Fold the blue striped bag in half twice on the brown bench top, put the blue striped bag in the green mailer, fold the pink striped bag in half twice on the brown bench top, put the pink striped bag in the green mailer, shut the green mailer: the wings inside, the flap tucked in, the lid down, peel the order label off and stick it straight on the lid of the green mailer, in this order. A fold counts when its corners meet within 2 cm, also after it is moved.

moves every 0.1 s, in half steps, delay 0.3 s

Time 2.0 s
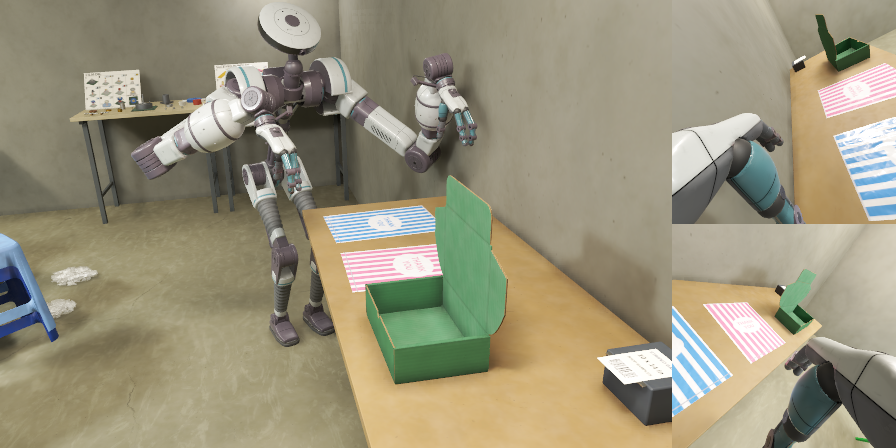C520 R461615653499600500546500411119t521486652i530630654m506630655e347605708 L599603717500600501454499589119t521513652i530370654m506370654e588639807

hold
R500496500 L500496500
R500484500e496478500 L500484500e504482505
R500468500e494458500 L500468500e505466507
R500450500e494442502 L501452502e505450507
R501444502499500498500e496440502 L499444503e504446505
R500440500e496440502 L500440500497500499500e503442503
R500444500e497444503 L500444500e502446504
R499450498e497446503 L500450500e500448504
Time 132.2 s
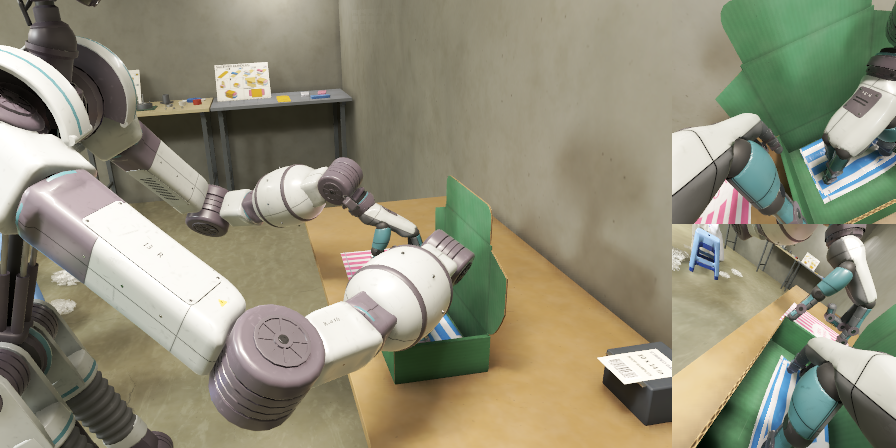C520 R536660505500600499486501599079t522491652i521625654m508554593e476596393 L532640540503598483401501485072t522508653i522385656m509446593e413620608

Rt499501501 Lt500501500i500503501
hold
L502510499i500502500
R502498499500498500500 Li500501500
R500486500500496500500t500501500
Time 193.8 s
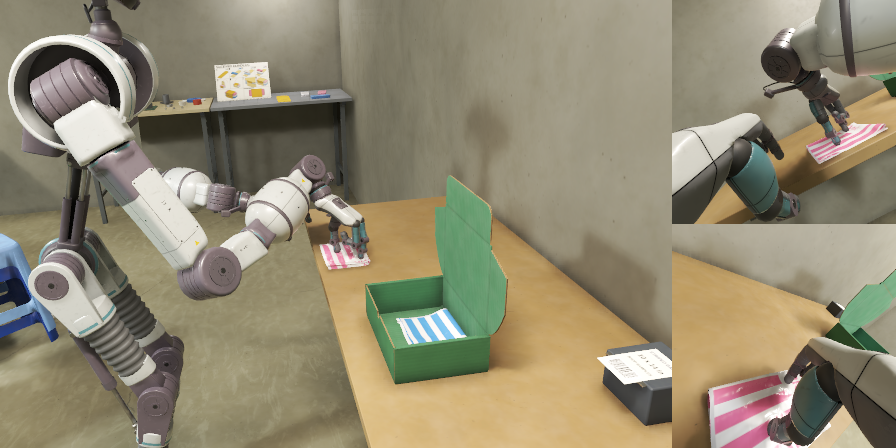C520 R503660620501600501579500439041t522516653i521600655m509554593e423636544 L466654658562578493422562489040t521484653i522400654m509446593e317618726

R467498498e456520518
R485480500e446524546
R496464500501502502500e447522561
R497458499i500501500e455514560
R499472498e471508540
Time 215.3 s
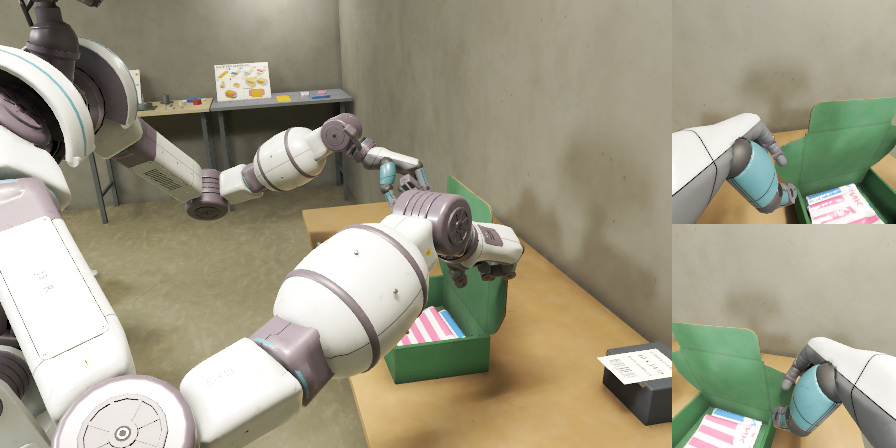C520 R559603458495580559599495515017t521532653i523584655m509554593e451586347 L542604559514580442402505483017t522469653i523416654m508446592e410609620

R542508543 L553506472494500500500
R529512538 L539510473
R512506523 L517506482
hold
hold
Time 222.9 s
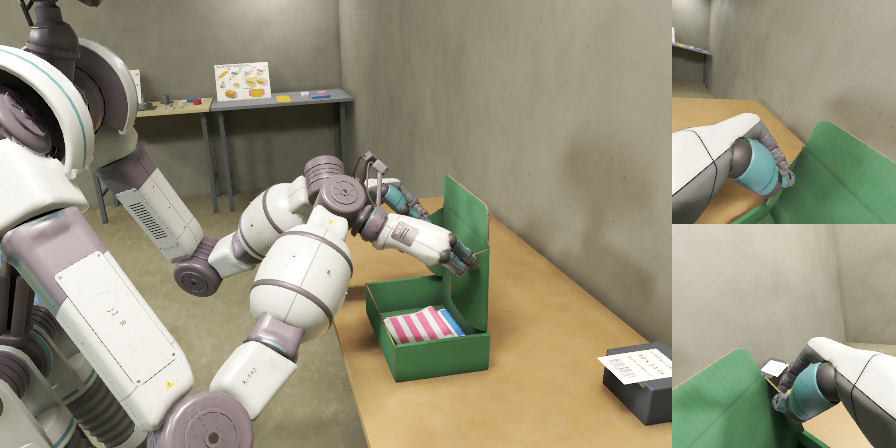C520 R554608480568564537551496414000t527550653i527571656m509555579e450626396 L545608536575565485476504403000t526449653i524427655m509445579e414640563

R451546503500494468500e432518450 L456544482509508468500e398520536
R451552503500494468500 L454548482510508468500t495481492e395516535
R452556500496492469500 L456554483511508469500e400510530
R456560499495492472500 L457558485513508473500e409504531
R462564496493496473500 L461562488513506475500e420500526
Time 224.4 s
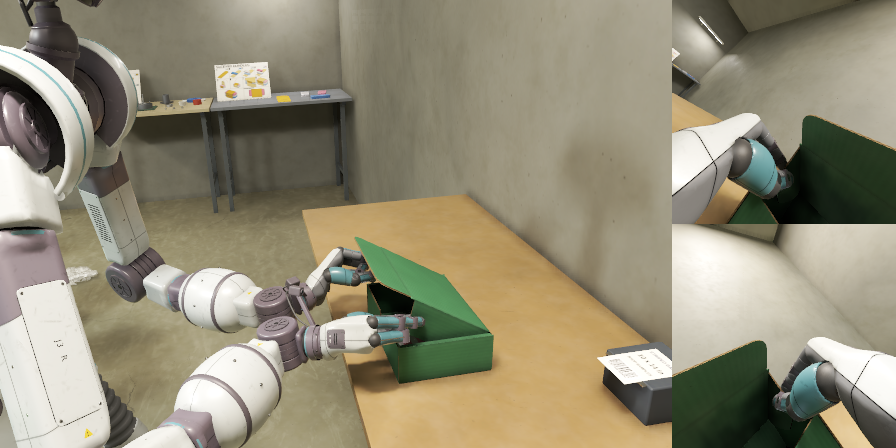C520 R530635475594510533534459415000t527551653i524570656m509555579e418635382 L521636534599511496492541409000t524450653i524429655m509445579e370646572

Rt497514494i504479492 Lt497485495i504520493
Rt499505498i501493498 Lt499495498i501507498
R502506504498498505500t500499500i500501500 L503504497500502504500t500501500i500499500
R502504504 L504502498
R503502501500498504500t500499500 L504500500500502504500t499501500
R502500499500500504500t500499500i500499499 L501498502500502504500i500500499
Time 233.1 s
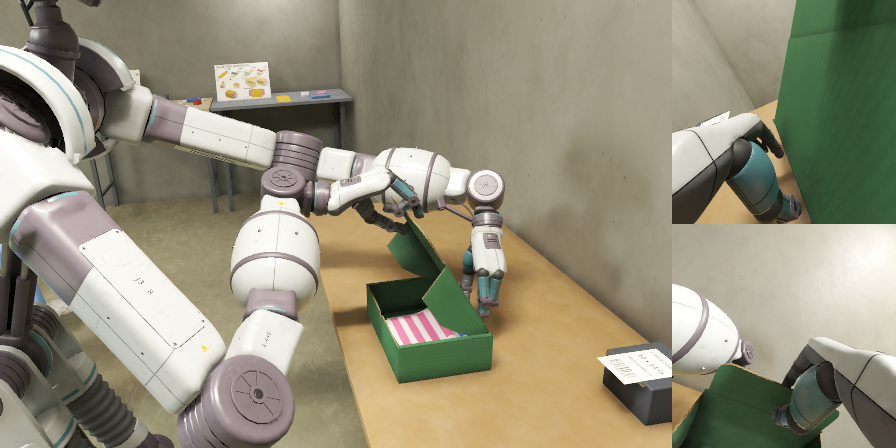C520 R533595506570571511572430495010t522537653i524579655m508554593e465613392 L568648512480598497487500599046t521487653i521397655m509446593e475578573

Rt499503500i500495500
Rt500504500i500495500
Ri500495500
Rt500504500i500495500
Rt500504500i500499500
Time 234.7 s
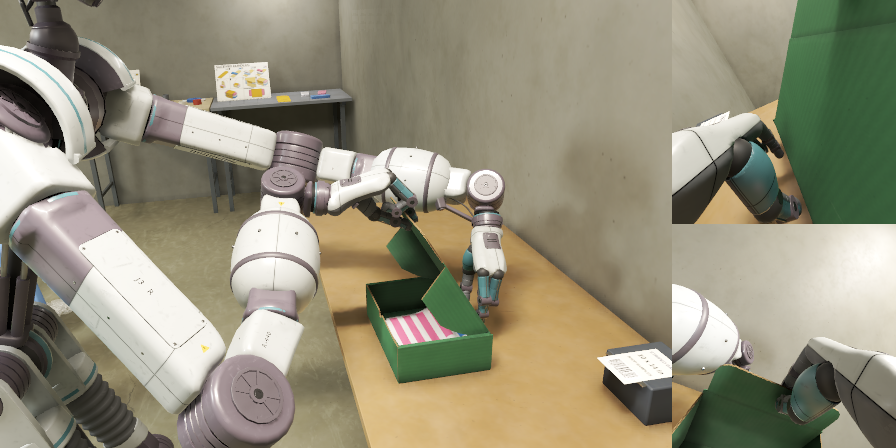C520 R533595506570571511572430495000t521549653i526565655m508554588e465613392 L568648512480598497487500599046t521487653i521397655m509446593e475578573

R486518497504500468500t505532485m500500496e471516477
R483522496506500463500e469516476
R483524496506500461500m500501497e467516479
R486524497505500459500e470516484
R488524498505500459500e474514489
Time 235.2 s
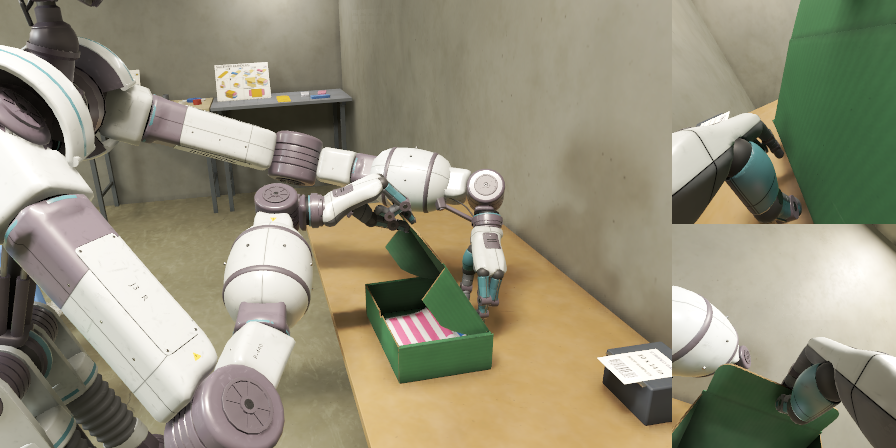C520 R531596506579560512561421494000t521550652i526566655m508554583e460615389 L568648512480598497487500599046t521487653i521397655m509446593e475578573

R490524498507500458500i506467483m500501499e481512495
R493524499507500458500e485510500
R496526500505500459500e492510506 Li500500499
R497524499505500459500e496508512
R499526498505500459500e501508517
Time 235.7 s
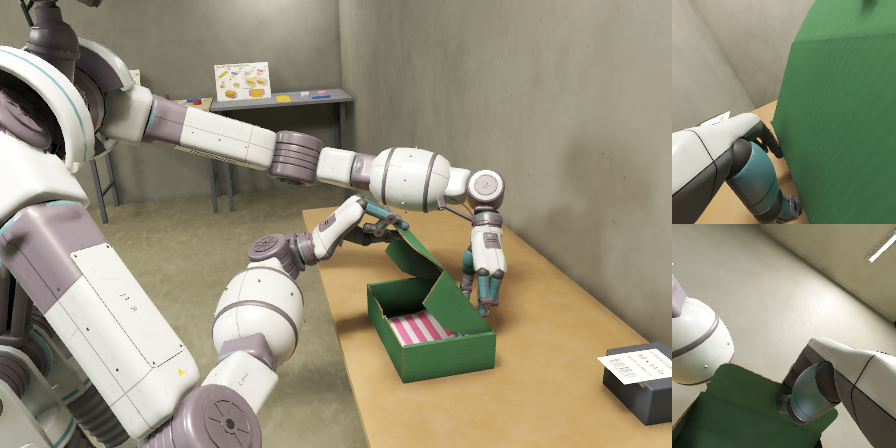C520 R527600505594530515532406489000t521550652i525566655m508555580e454619385 L568648512480598497487500599046t521487653i521397655m509446593e475578573

R502528499507502458500e505506524 Li501501500
R502530499507502458500
R504532500506500461500
R506534500505500465500
R509536501503500471500 Li502502501
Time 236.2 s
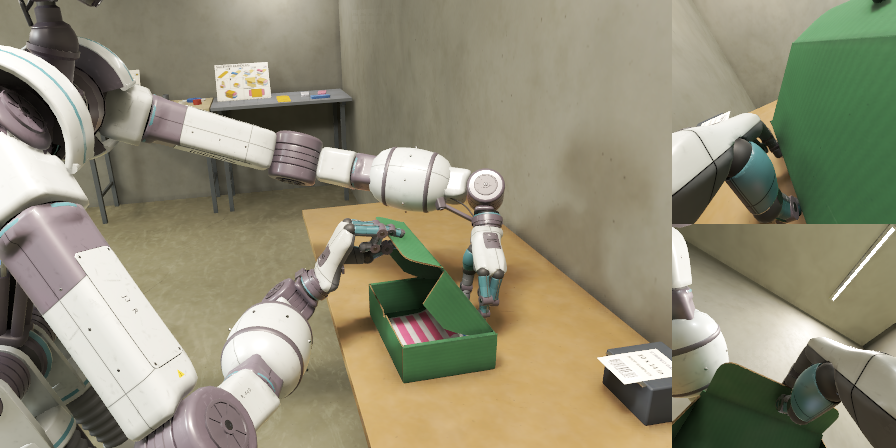C520 R526606505599493515496402483000t521550652i525566655m508556579e453622390 L568648512480598497486500599047t521488653i520396654m509446593e475578573

R509530501501502482500
Li502503501
R506506500
R506504500500500500500
L498502501i502503500
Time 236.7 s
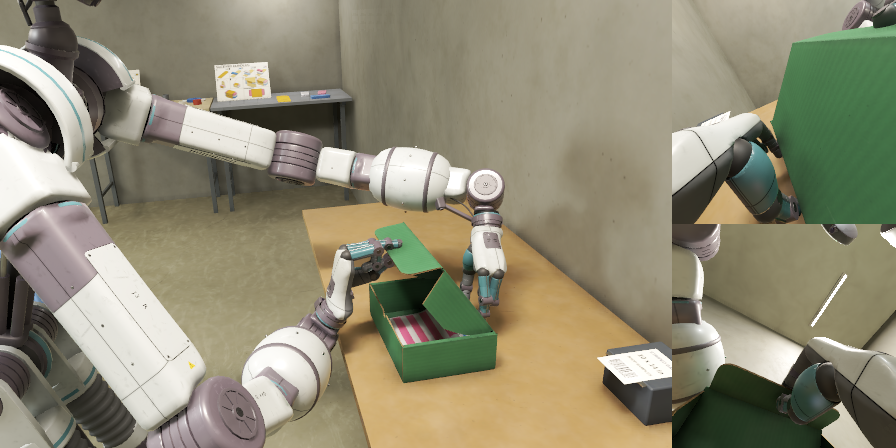C520 R525611505594470515473406480000t521550652i525566655m508556579e454623396 L568648512480598497486500599047t521488653i521396655m509446593e475578573

Rt506531486
hold
R506508500499502503500t505524490i505472488m500500499
R508518499498502505500t505520492i504477490 Li502503500
R511528500499502507500t504516494i503480492
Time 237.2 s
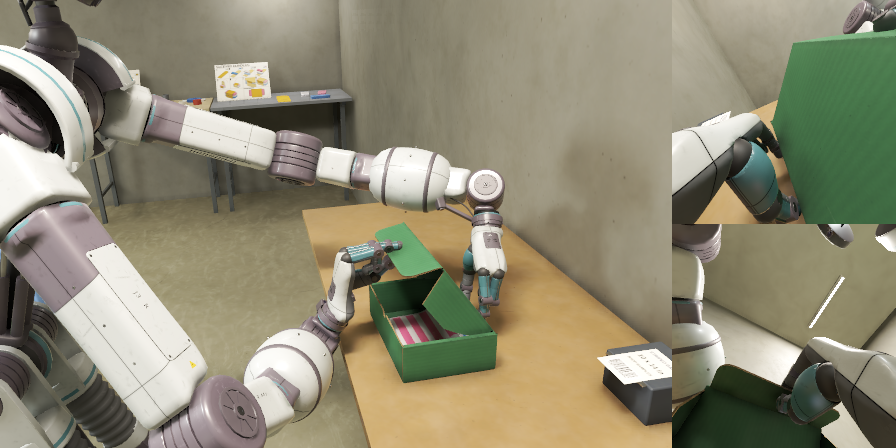C520 R526612505594468515472406479000t521550652i525566655m508556579e454623396 L568648512480598497486500599046t521488653i521397655m509446593e475578573

R513532501499500507500t504514495i503482493
R518532501498500510500t504513495i503485494
R522528502497500514500t504513496i502487495
R527524502496502517500t503512496 Li503503501
R531520502497502519500e503498497
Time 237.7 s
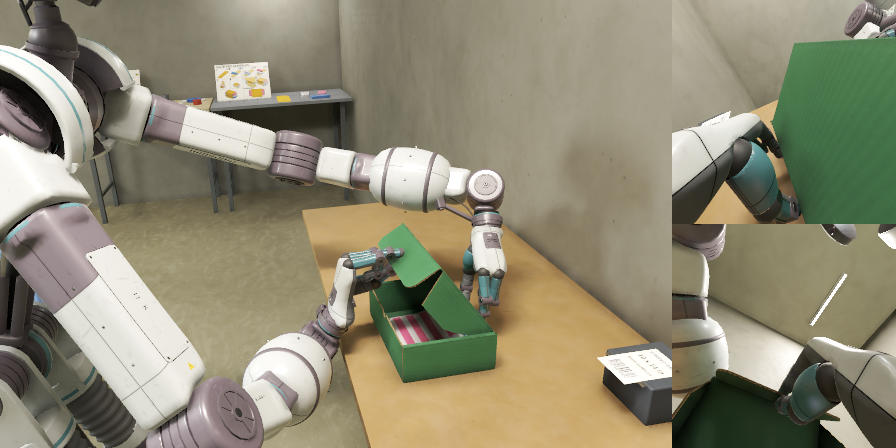C520 R527617505595472515475405480000t522548653i525567655m508556578e453625397 L568648512480598497486500599046t521488653i521397654m509446593e475578573

R537518500498502520500t503511497i503482495e507496495
R539516499498500520500t503511497 Lt501500500
R532512498498500516500t503511497
Ri503476493 Lt501496500i501503500
Lt501493500i501507500m500500497
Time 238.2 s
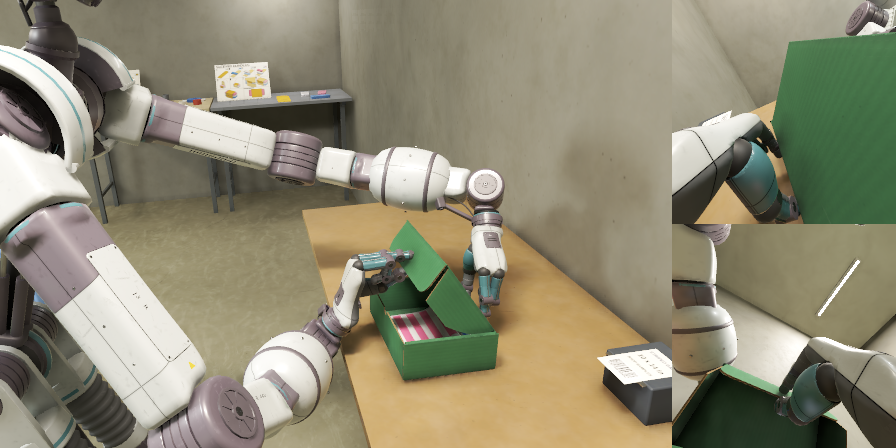C520 R532620507597483516486403482001t522545654i524578658m508556578e454624397 L568648512480598497485500599046t520487653i521396655m509446593e475578573

Rt502513496 Lt501489500i501510500m500501496
Lt501493500i502509500
R508508494t501509498i501483496 Lt501499500i501506500m500500496
R497508493501502502500t500503499i500495499 Lt501503500i501503500m500500496
R485506491501502497500t501500500i500501500 Lt501504500i501502500m500500496
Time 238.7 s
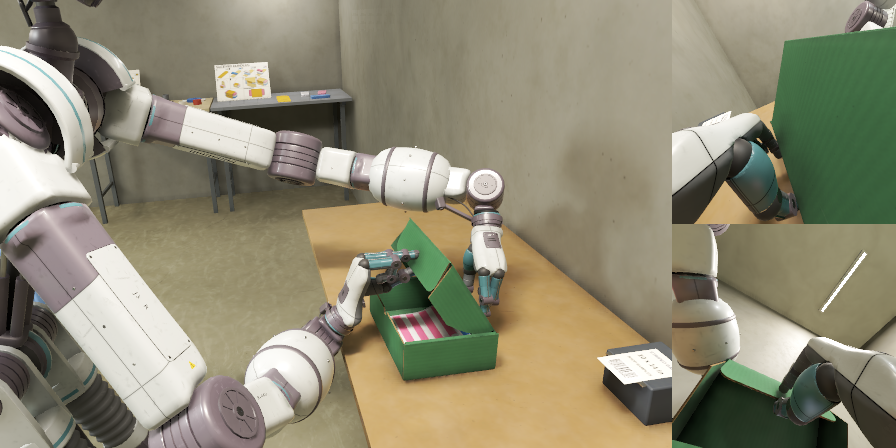C520 R533620507598485516488402482003t522543654i524578658m508556578e454624397 L568648512480598497486500599037t520479653i520398655m509446589e475578573

R475498491500502496500t501499500 Lt500504500i501501500m500499498
R470488491i500501500 Lt500505500i501498500m500499507
R469482493500500506500t500498500 Li501497500
R481488495t500496500i500502499 Lt500503500
R493494499t499494499i499502497m500500502
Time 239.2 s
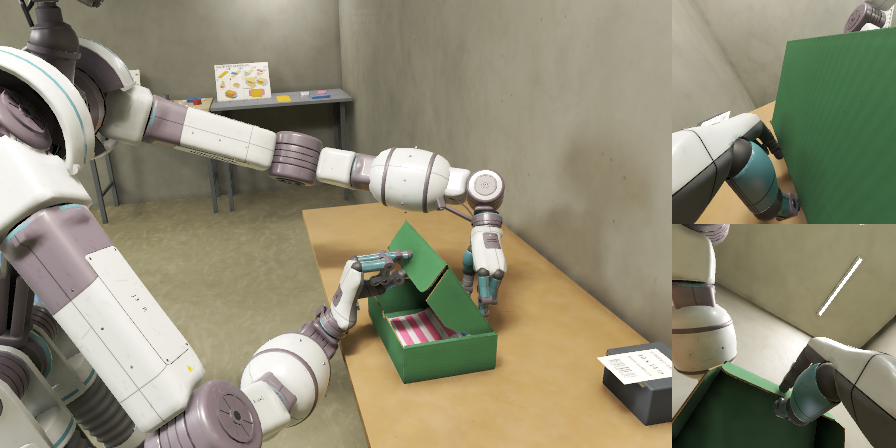C520 R528620505597482515485403482005t523543654i524581658m508556578e452625395 L568648512480598497486500599042t521484653i521399655m509446586e475578573

Rt499493499i499502496m500499509
Rt499492499i499503495m500498510
R497500499501500502500t500491500i499504496m500498509 L500500500
R492494497500500504500t500490500i499507497m500500506 L500500500
R485486495498500512500t500489500i498510498m500500503
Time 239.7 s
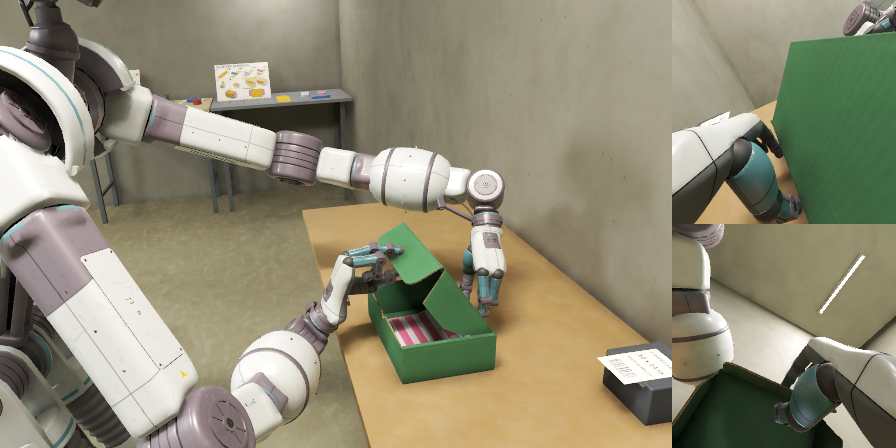C520 R526618505598485515488402482014t522535653i523585654m508554585e451625393 L568648512480598497487500599046t521487653i522396655m509445592e475578573

R477478497496500521500t500488499i498512499m500501503
R471474497495500530500t500492500i499506502 Li500501500
R470472495494500533500t500497500i500501503
R476470495490500534500i500497503
R484470498486498534500e498486468
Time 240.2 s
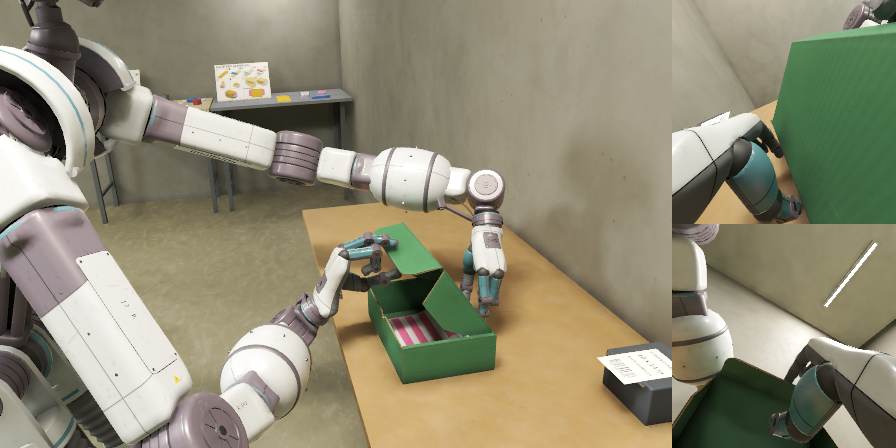C520 R523615504599496515498401484035t522521653i521598651m508554592e449625390 L568648512480598497487500599046t521487653i522396655m509445592e475578573

R490468498483496533500e507480469
R493468499483494533500e511478474
R493468499481494534500e511480480
R494464500481496532500e519480488
R498460501483496533500e527480497
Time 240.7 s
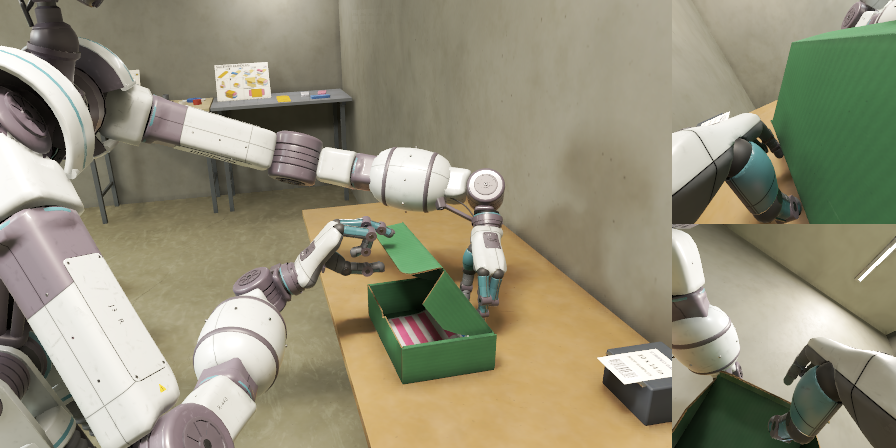C520 R518608503594530515531405496035t522520653i521596655m508554592e447621381 L568648512480598497487500599045t521487653i522397655m509445592e475578573

R507454501488498535500e536478509
R514448503494498537500e545478520
R519444503496500536500e552476531
R528454506494500537500
R544470508494500537500
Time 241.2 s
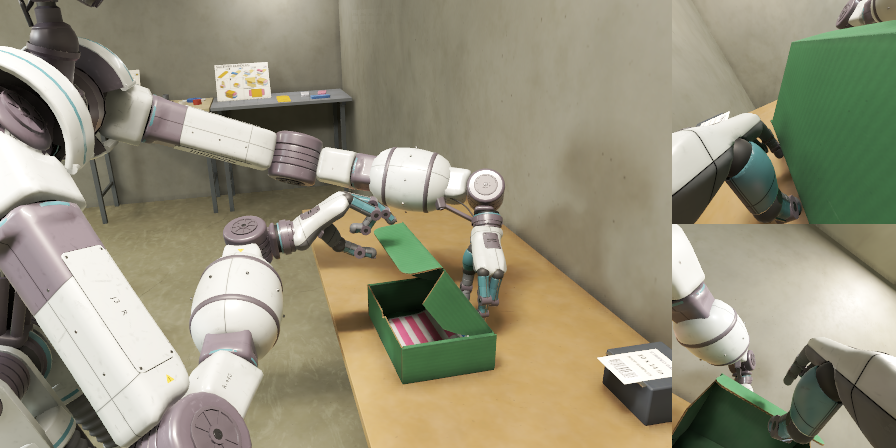C520 R518598503581558512557418509035t522520653i521596655m508554592e454616381 L568648512480598497487500599045t521487653i522397655m509445592e475578573

R560486510494500537500
R567496509496500536500e550468533
R565496510496500532500e547466530
R553496508498500527500e539472525
R535498507498500520500e525484520
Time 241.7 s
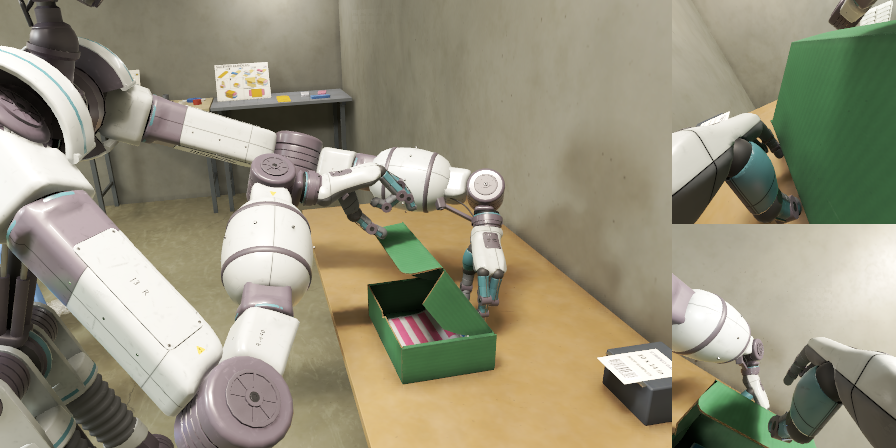C520 R527593505561579509578439512035t522520653i521596655m508554592e465611389 L568648512480598497487500599045t521487653i521397655m509445592e475578573

R516498502
hold
hold
hold
R504510500499498507500
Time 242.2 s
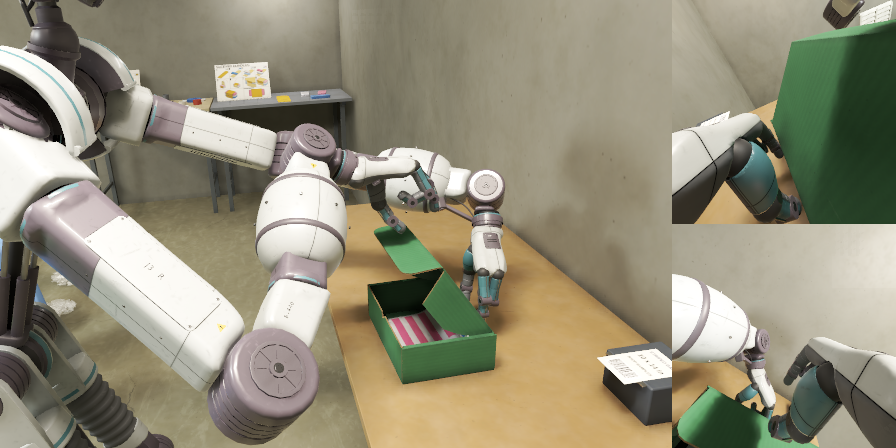C520 R537593506546589507588454513035t522520653i521596655m508554592e473605395 L568648512480598497487500599045t521487653i522397655m509445592e475578573

R506522500498498516500
R508534499497498525500
R508542499495496530500
R510546498495496535500
R508548499493498535500
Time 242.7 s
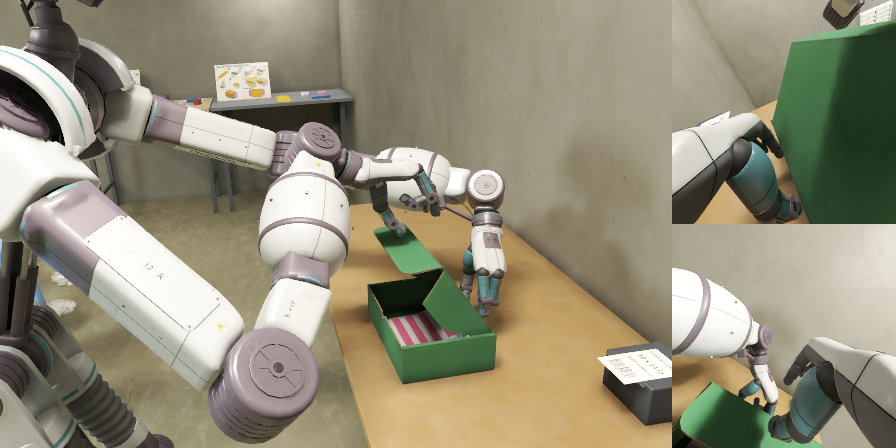C520 R537596506540592506590460514035t522520653i521596655m508554592e473605395 L568648512480598497487500599045t521487653i522397655m509445592e475578573

R504548500494498533500e509496518
R503548501495500530500
R500548500496500521500
R497550499498500512500
R495552498
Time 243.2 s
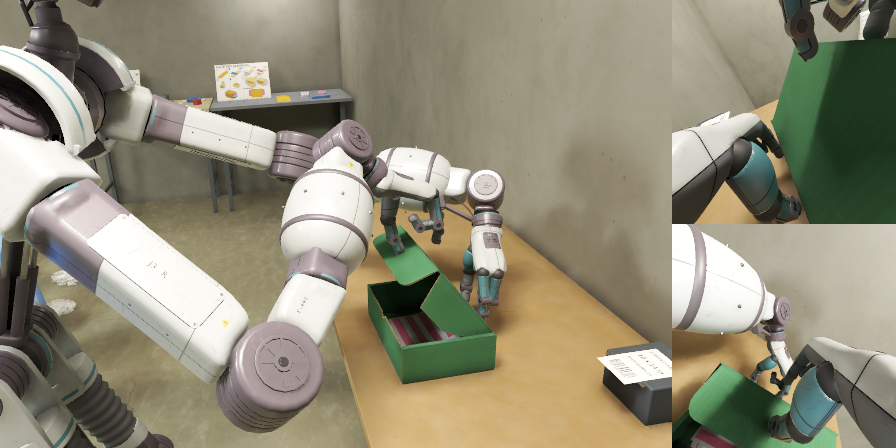C520 R537608506512599502598488518036t522519653i521596655m508554592e475605399 L568648512480598497487500599045t521487653i522397655m509445592e475578573

R493552499502500495500
R490552498502500484500t499504500
R488552496505500474500e459528463
R483554496505500470500t499506500e449530456
R482554494505500465500t500508499e443532456 Li501500500
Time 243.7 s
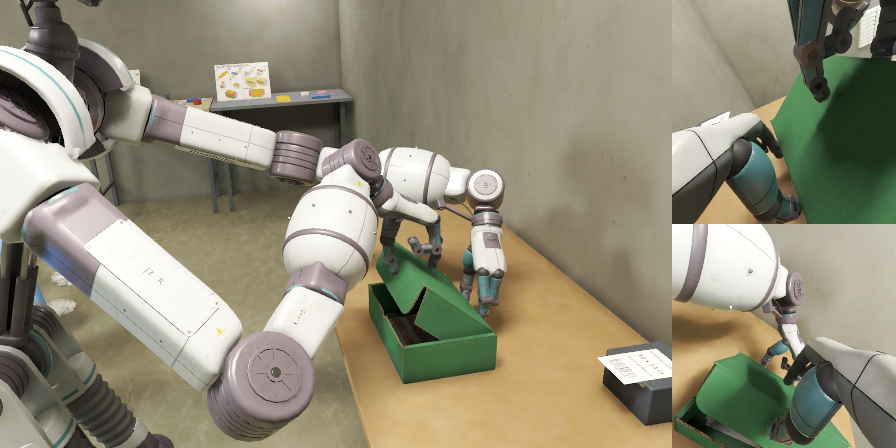C520 R535621505507600501598493518039t522516653i521596655m508554592e470610398 L568648512480598497487500599045t521487653i521397654m509445592e475578573

R481550495506500463500t500508499e440534460
R481548495508500462500t500504500i500498500e439534462
R483540496506500467500t500504500i501493500m500500499
R488530496505500476500i501492499m500500496
R493518499503500486500t500506499 Li502500501
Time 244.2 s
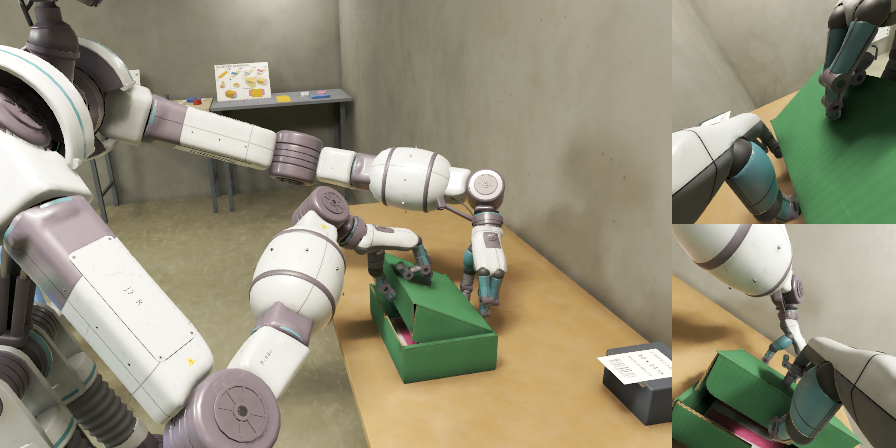C520 R532632505531595505593469517037t521519653i521597655m508554592e460616390 L568648512480598497486500599046t521487653i521397654m509445592e475578573

Rm500500496
Rm500500496
Rt500505500i501495500m500500496 Li501501500
Rt500504500i501496500m500500496
R500500500499500503500t500502500i500498500m500500499
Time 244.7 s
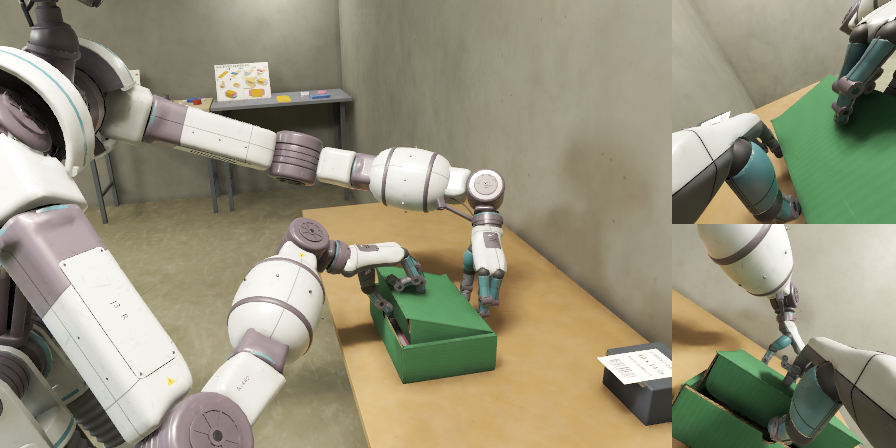C520 R530636504544589508588455516036t521518653i521595654m508554587e452621386 L568648512480598497486500599046t521487653i522396655m509445592e475578573

R500498500498500510500t500500499i500499500m500500502
R497494499497500519500t500499500i500500499m500500503 Li500501500
R496492500496500528500i500500499
R493496499494500533500t500502500i500499500e533482517
R491504499493500535500t500502500i500499500 Li501502500
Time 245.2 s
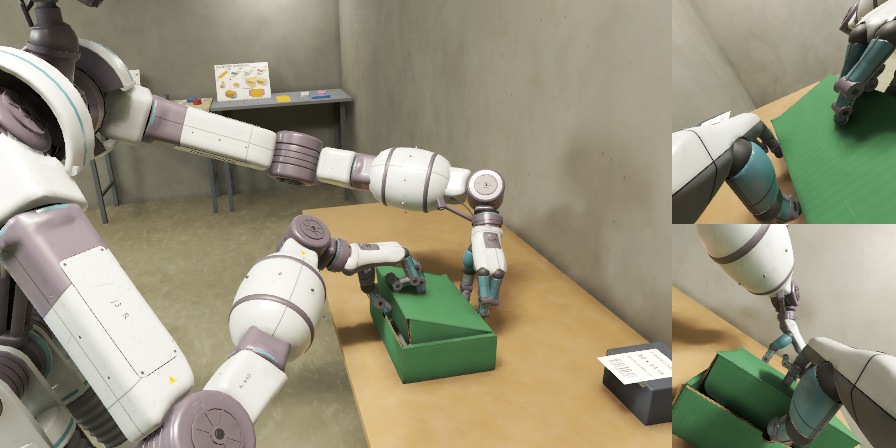C520 R530636504539592507590461516041t521515653i521597654m508554586e453620387 L568648512480598497486500599046t521487653i522396655m509445592e475578573

R488518498495500530500t500498500i500501501
R488532498498500520500i501502500m500500503 Li500501500
R490534498498500510500t500498500i501502500m500500504 Li499499500
R493532499i501501500m500500505
R496526500
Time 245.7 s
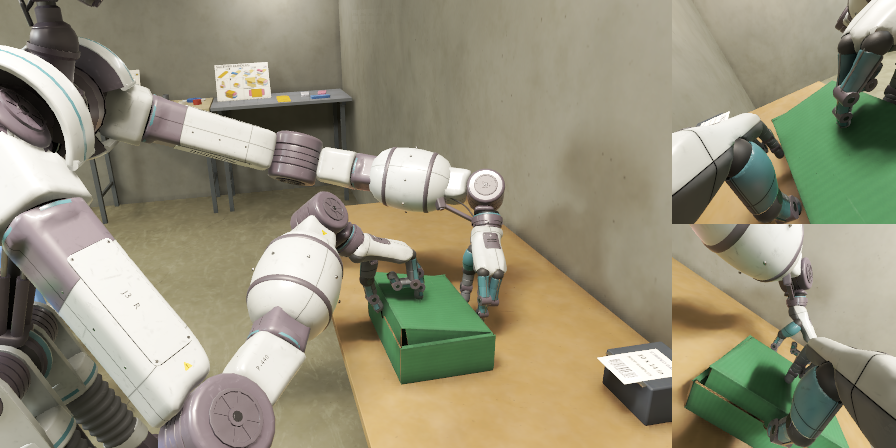C520 R526639504515599503597484517045t521513653i521603655m508554587e458618390 L568648512480598497487500599045t521487653i522398655m509445592e475578573

Rm500500502
R500508500i501497501
hold
Ri501496501
R502506499t501502500i501498500 L502498499t500502500i500498500
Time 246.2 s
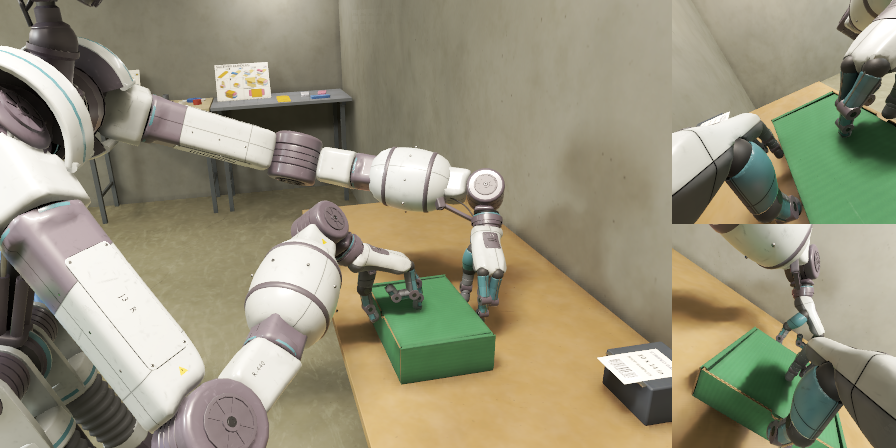C520 R525643503515599503597485517047t521513653i521606654m508554592e456619390 L568648512480598497487500599045t521487653i521397655m509445592e475578573

R502492499t500506501i500495500 L504488500t500506500i500495500
R500472500t500509501i500492500e518486501 L510472502500498500500t500509500i500491500
R503436501t500511500i500489500e530476505 L515448505t500511500i500489500
R505410496t500510500i501489500e536470504 L516428508500496500500t500511500i500489500
R519408477500500496500t500510500i501489500 L507426521501496497500t500512500i500489500
R537426454502500490500t500499500i500498500 L494436537502496495500t500510500i500491500
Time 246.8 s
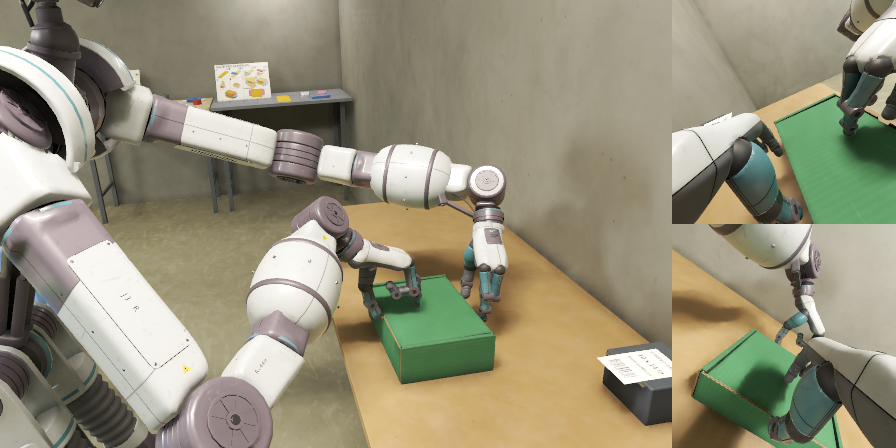C520 R525639503514599502597486517037t521519654i521600655m508554592e457619390 L569644512480598497486500599055t521493653i521390655m509445592e476577573

R557456433502500484500t500503499i500494499m500500499 L476458551502498495500
R569482422502500480500t500500499i500497500m500500501e480472424 L463476558502500495500
R575500415503502477500t500500499i500499500e468474418 L456492561502500495500
R576502412505502476500t500503500i500496500m500500499e465476419 L456492561503498492500
R574504413505502476500t500499501i500498500m500501500e461478427 L457490563503498492500e451498581
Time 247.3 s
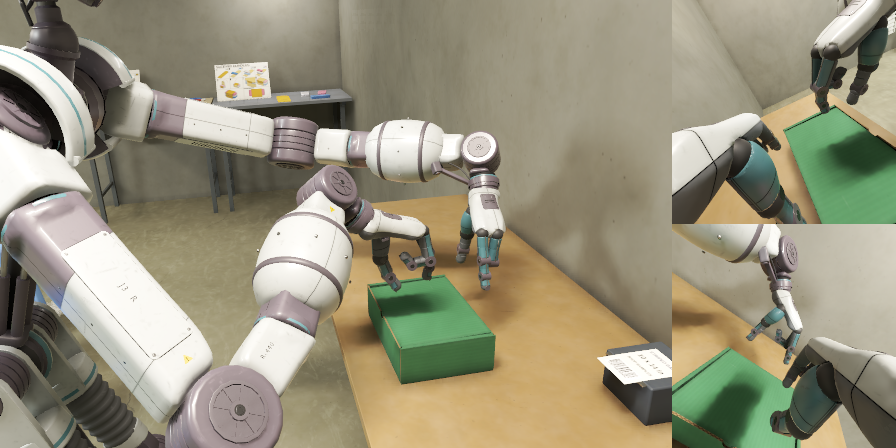C520 R534621494522597504596478518024t521527653i522589655m509554592e462611385 L568629520483599498484499599077t521508653i521377655m509445592e474571584

R574504413503502477500t500503501e462480434 L457490563501500493500e451496574
R574504413503500477500t500503500i501496500e463480442 L459488562501500493500
R573506414505500476500t500502500i500499500m500500501e463482448 L456492561502500495500
R574506413505502476500e465486456 L456494561504500494500
R575504415505502476500e468490465 L458488561503500492500
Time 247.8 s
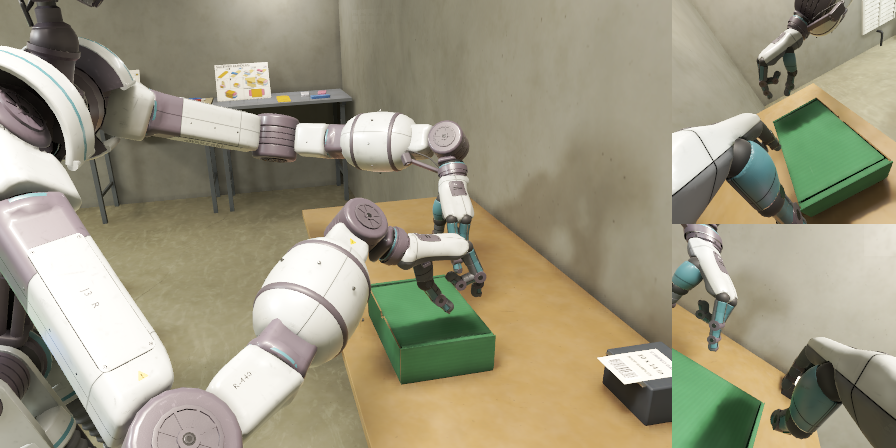C520 R556622470542590507589457515020t522530653i523585655m509555593e453604363 L556626538492600501483497598077t521508653i521377655m509445592e459572608

R579508418503502477500i500501500e476498478 L460490560503498492500
R580518426502502480500e481508491 L461494557502498495500
R589530444503502481500e497518514 L469494545503500497500
R594544466503500486500 L481494532501500497500
R592560488 L491502515
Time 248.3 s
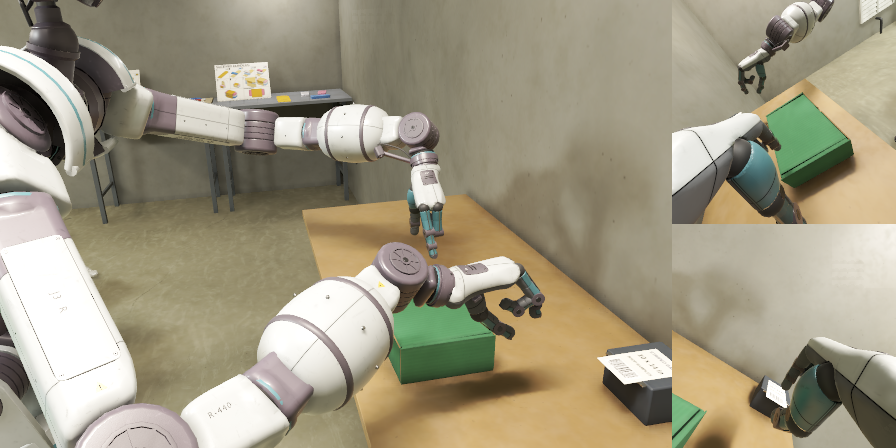C520 R576623449558581509580441513019t522530653i523585655m509555593e446601355 L546624553498600504481495598077t521508653i521377655m509445592e445571623

R584560504 L498502505
R565548512 L500500500
R543534510
R519516505
hold
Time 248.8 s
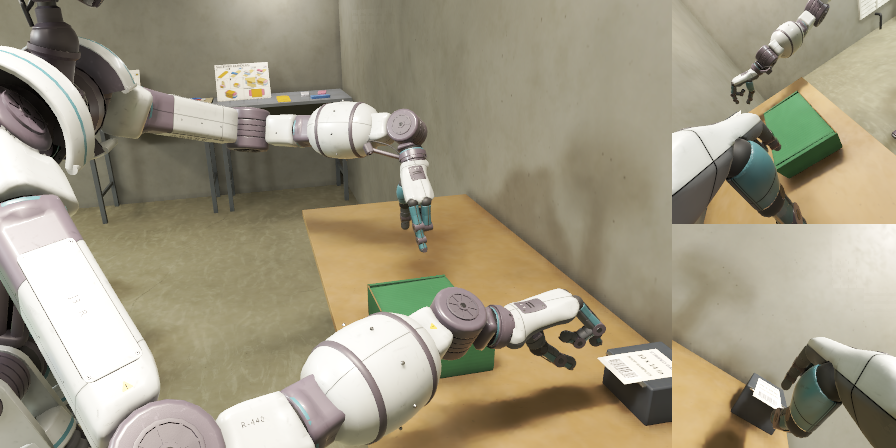C520 R598635445563577510576436512019t522530653i523585655m509555593e452607367 L543623557500600505481495598077t521508653i521377655m509445592e441570627

hold
R499502503
hold
hold
R512506502
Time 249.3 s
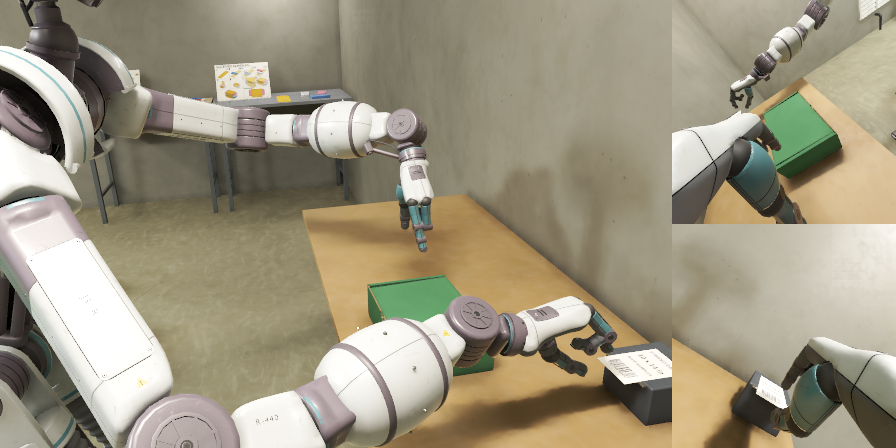C520 R600637446563577510576436512019t522530653i523585655m509555593e453609369 L543623557499600505481495598077t521508653i521377655m509445592e441570627

R522514502
R536524504e520504528
R544530506e525504535
R551526507e530502542
R551518507e532500541
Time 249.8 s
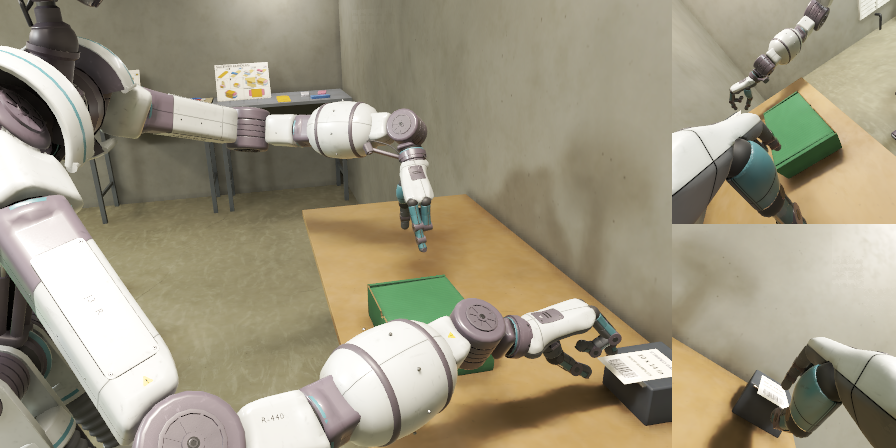C520 R604640447563577510576436512019t522530653i523585655m509555593e456609373 L543623557499600505481495598077t521508653i521377655m509445592e441570626

R544508506e530496535
R532506504e522496528
R519500503e513498516
R507500501e505500507
Re501502502
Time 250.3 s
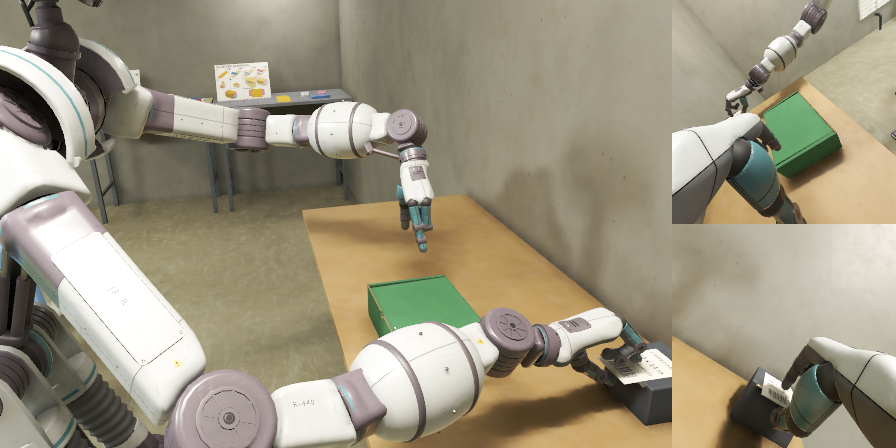C520 R616645448563577510576436512019t522530653i523585655m509555593e463609382 L543623557499600505481495598077t521508653i521377655m509445592e441570626

hold
hold
Rt500504500i500496500
R497498499t500506500i500495500
hold
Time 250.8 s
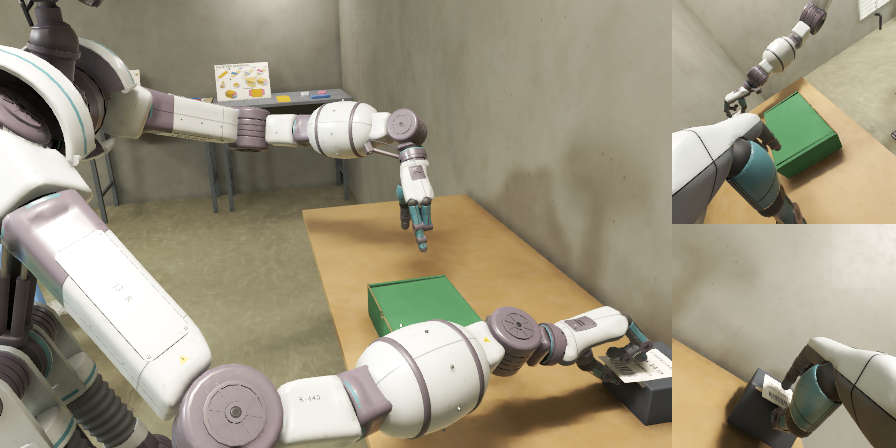C520 R617644448563577510576436512019t522530653i523585655m509555593e464609383 L543623557499600505481495598077t521508653i521377655m509445592e441570627

R497498499t500505500i501495500
R497498499t500505500i501495500
R496498500t500505500i501495500
R497498499t499505500i500495500
R497498499t499505500i500495500
